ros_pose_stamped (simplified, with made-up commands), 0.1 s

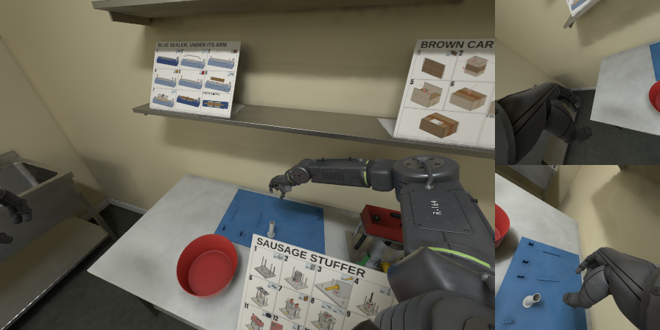R 565 -386 295, -1 0 -100, 96 27 -1, 25, tips 13 13 105, 13 66 105, 5 37 62, -8 34 55, -18 32 50. L 492 269 552, -1 0 -100, -100 0 1, 36, tips 13 -15 104, 20 -64 106, 5 -64 105, -8 -34 55, -18 -33 50. Base. Head -25 35. Camera 133 -39 825, 74 -35 -57, -43 -90 0
right_pose: {position: {x: 0.5647, y: -0.3856, z: 0.2946}, orientation: {x: -0.605, y: -0.796, z: 0.002, w: 0.003}}
right_gripper: {position: 0.0255}
right_thumb: {thumb_x: 0.0126, thumb_y: 0.0131, thumb_z: 0.1046}
right_index: {index_x: 0.0126, index_y: 0.0658, index_z: 0.1052}
right_middle: {middle_x: 0.0050, middle_y: 0.0367, middle_z: 0.0622}
right_ring: {ring_x: -0.0082, ring_y: 0.0343, ring_z: 0.0551}
right_little: {little_x: -0.0178, little_y: 0.0324, little_z: 0.0498}
left_pose: {position: {x: 0.4915, y: 0.2691, z: 0.5520}, orientation: {x: 0.708, y: -0.706, z: -0.002, w: 0.002}}
left_gripper: {position: 0.0364}
left_thumb: {thumb_x: 0.0132, thumb_y: -0.0148, thumb_z: 0.1042}
left_index: {index_x: 0.0198, index_y: -0.0637, index_z: 0.1057}
left_middle: {middle_x: 0.0051, middle_y: -0.0639, middle_z: 0.1051}
left_ring: {ring_x: -0.0083, ring_y: -0.0340, ring_z: 0.0554}
left_little: {little_x: -0.0181, little_y: -0.0329, little_z: 0.0500}
base: {forward: 0.0000, left: 0.0000, turn_left: 0.000}
head: {pan: -0.445, tilt: 0.605}

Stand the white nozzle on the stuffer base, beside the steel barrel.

right_pose: {position: {x: 0.5630, y: -0.3813, z: 0.2237}, orientation: {x: -0.605, y: -0.796, z: 0.001, w: 0.002}}
right_gripper: {position: 0.0252}
right_thumb: {thumb_x: 0.0127, thumb_y: 0.0130, thumb_z: 0.1046}
right_index: {index_x: 0.0126, index_y: 0.0659, index_z: 0.1052}
right_middle: {middle_x: 0.0051, middle_y: 0.0365, middle_z: 0.0624}
right_little: {little_x: -0.0176, little_y: 0.0324, little_z: 0.0499}
left_pose: {position: {x: 0.4922, y: 0.2690, z: 0.5516}, orientation: {x: 0.708, y: -0.706, z: -0.002, w: 0.002}}
left_gripper: {position: 0.0365}
left_thumb: {thumb_x: 0.0129, thumb_y: -0.0145, thumb_z: 0.1042}
left_index: {index_x: 0.0197, index_y: -0.0638, index_z: 0.1052}
left_middle: {middle_x: 0.0053, middle_y: -0.0641, middle_z: 0.1050}
left_ring: {ring_x: -0.0084, ring_y: -0.0337, ring_z: 0.0548}
left_little: {little_x: -0.0179, little_y: -0.0329, little_z: 0.0501}
base: {forward: 0.0001, left: 0.0001, turn_left: 0.000}
head: {pan: -0.442, tilt: 0.605}
